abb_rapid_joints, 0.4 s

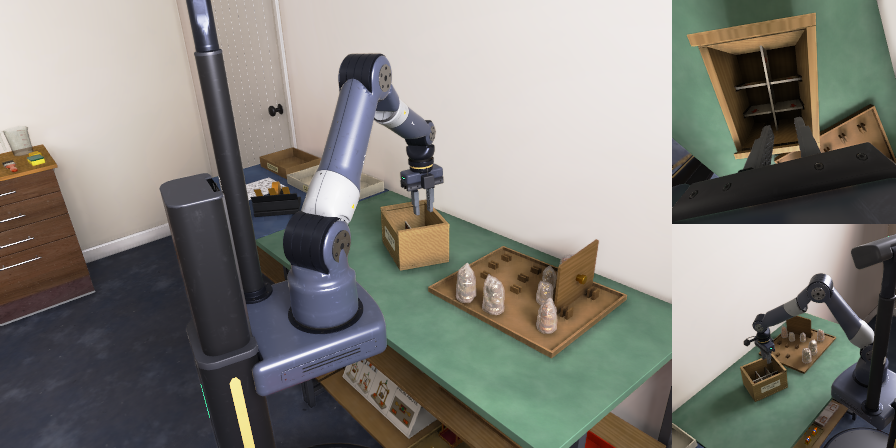R joints -34 45 76 -2 59 -51, 486 281 156, 2 -2 -100, 100 -8 2, 32. Torso joints 562. Base. Camera -238 -882 782, 33 84 -43, 91 -40 -9
MoveAbsJ [-34.1,45.1,76.1,-1.8,58.8,-50.7], vmax, fine, tool0;
g_MoveTo 32.3;
Set_torso [562.0];
Set_base [0.0,0.0,0.0];

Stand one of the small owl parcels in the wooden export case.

MoveAbsJ [-24.2,41.4,79.3,-3.9,59.7,-66.5], vmax, fine, tool0;
g_MoveTo 43.7;
